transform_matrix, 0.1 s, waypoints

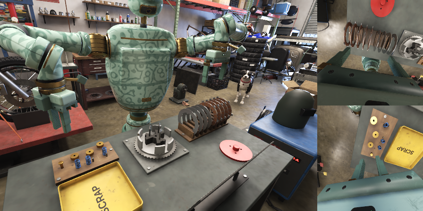R 464 -390 1017, -1 0 -100, 72 69 -1, 32. L 419 215 1122, 0 1 -100, 21 -98 0, 110. Base. Camera 951 -299 1304, -81 39 -43, 40 91 6
right matrix: -0.691 0.723 -0.012 0.464 0.723 0.691 -0.004 -0.390 0.005 -0.012 -1.000 1.017; gripper: 0.032
left matrix: 0.978 0.211 0.000 0.419 0.211 -0.978 0.005 0.215 0.001 -0.005 -1.000 1.122; gripper: 0.110
base: 0.000 0.000 0.000

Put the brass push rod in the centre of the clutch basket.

right matrix: -0.682 0.731 -0.004 0.479 0.731 0.682 -0.006 -0.408 -0.002 -0.007 -1.000 0.974
left matrix: 0.978 0.211 -0.001 0.419 0.211 -0.978 0.005 0.215 0.000 -0.005 -1.000 1.122
base: -0.001 0.001 0.001
